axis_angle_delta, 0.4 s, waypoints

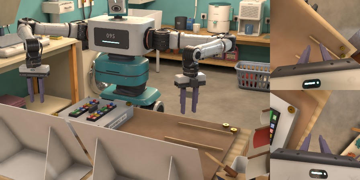R 508 -192 111, 0 0 -100, 37 -93 0, 37. L 273 471 96, 0 -1 -100, -72 69 -1, 42. Base. Camera 1746 979 749, -83 -44 -34, -46 89 -1

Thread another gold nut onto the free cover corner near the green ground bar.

right position: 0.1 -0.1 0.1
left position: -4.7 11.1 -4.0; rotation: 0.01 0.01 1.00 47.6
base: 0.0 0.0 0.0
